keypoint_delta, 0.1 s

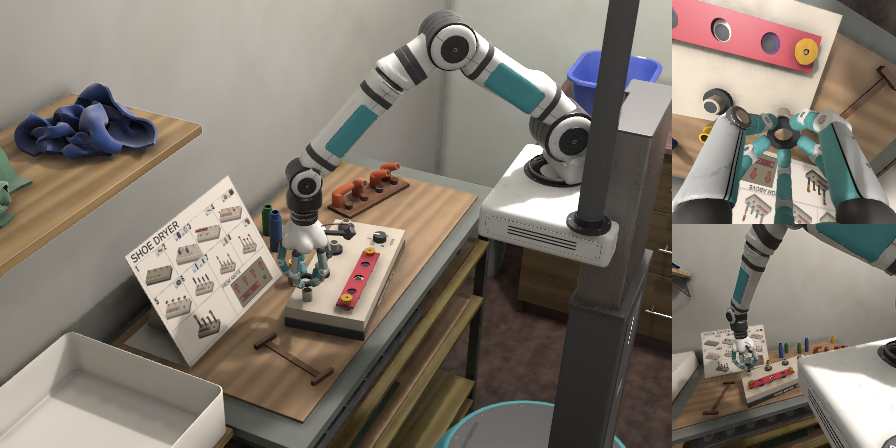R -68 1241 1765, 0 100 0, -85 -1 -53, 34, tips 0 -27 146, 24 -8 146, 15 20 147, -14 19 147, -24 -8 146. Base. Camera 1370, 0 53 85, 100 0 0

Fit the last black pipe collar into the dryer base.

R502512500489499492514499508t500511495i487505494m491487493r509488493l513506494
